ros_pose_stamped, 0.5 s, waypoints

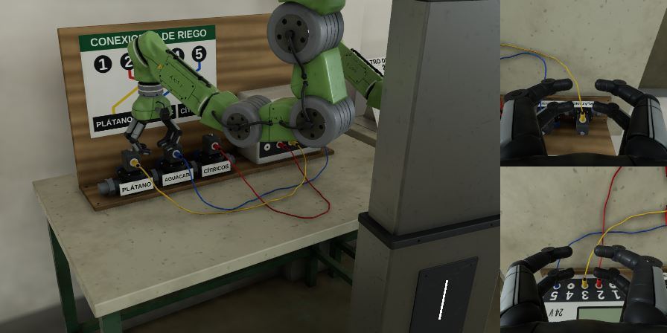R 511 -103 168, 1 1 -100, -18 98 0, 28, tips 18 -22 131, 18 22 131, -18 21 130, -18 -22 130. L 412 438 211, 1 1 -100, -17 98 1, 29, tips 19 22 131, 18 -23 131, -18 -22 131, -18 21 131. Base. Camera -801 646 704, 85 -33 -40, -36 -93 1
right_pose: {position: {x: 0.5109, y: -0.1025, z: 0.1679}, orientation: {x: -0.091, y: 0.996, z: 0.002, w: 0.007}}
right_gripper: {position: 0.0279}
right_thumb: {thumb_x: 0.0180, thumb_y: -0.0220, thumb_z: 0.1310}
right_index: {index_x: 0.0184, index_y: 0.0219, index_z: 0.1306}
right_middle: {middle_x: -0.0184, middle_y: 0.0214, middle_z: 0.1305}
right_ring: {ring_x: -0.0184, ring_y: -0.0219, ring_z: 0.1303}
left_pose: {position: {x: 0.4119, y: 0.4382, z: 0.2113}, orientation: {x: -0.087, y: 0.996, z: 0.003, w: 0.004}}
left_gripper: {position: 0.0286}
left_thumb: {thumb_x: 0.0186, thumb_y: 0.0221, thumb_z: 0.1309}
left_index: {index_x: 0.0184, index_y: -0.0225, index_z: 0.1307}
left_middle: {middle_x: -0.0184, middle_y: -0.0218, middle_z: 0.1305}
left_ring: {ring_x: -0.0184, ring_y: 0.0215, ring_z: 0.1305}
base: {forward: 0.0000, left: 0.0000, turn_left: 0.000}

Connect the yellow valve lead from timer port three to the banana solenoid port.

right_pose: {position: {x: 0.5103, y: -0.1021, z: 0.1663}, orientation: {x: -0.091, y: 0.996, z: 0.000, w: 0.001}}
right_gripper: {position: 0.0278}
right_index: {index_x: 0.0184, index_y: 0.0218, index_z: 0.1305}
right_middle: {middle_x: -0.0184, middle_y: 0.0212, middle_z: 0.1301}
right_ring: {ring_x: -0.0184, ring_y: -0.0215, ring_z: 0.1299}
left_pose: {position: {x: 0.4122, y: 0.4386, z: 0.2096}, orientation: {x: -0.087, y: 0.996, z: 0.001, w: -0.001}}
left_gripper: {position: 0.0287}
left_thumb: {thumb_x: 0.0187, thumb_y: 0.0221, thumb_z: 0.1309}
left_middle: {middle_x: -0.0184, middle_y: -0.0217, middle_z: 0.1305}
left_ring: {ring_x: -0.0184, ring_y: 0.0215, ring_z: 0.1304}
base: {forward: 0.0001, left: 0.0000, turn_left: 0.000}
